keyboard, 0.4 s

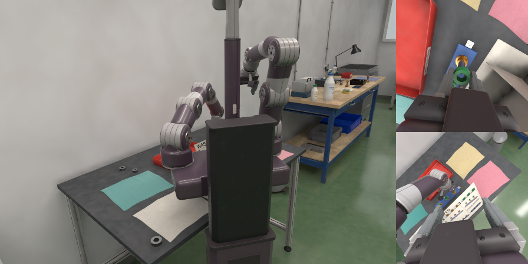R 213 294 1361, -11 84 53, 98 1 20, 94. L 89 648 1488, -1 100 1, 88 1 -48, 38. Base. Camera 761, -1 34 94, 100 4 0

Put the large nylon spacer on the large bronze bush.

L> a1 f3 x5
